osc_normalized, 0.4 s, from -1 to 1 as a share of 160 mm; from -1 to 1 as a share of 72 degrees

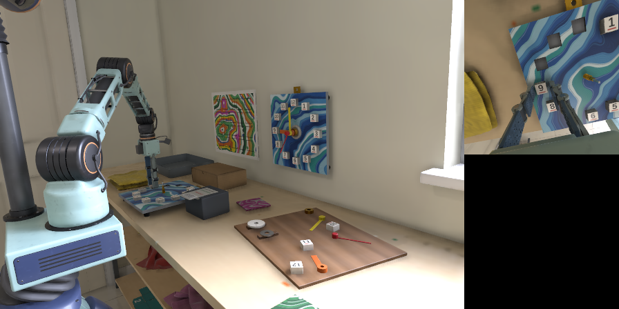R 387 496 58, 0 0 -100, 2 -100 0, 37. Base. Camera -68 -820 404, 54 82 -18, 83 -56 -7

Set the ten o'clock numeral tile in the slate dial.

[0.063, -0.182, 0.321, 0.000, 0.000, 0.000, 0.47, 0.000, 0.000, 0.000]
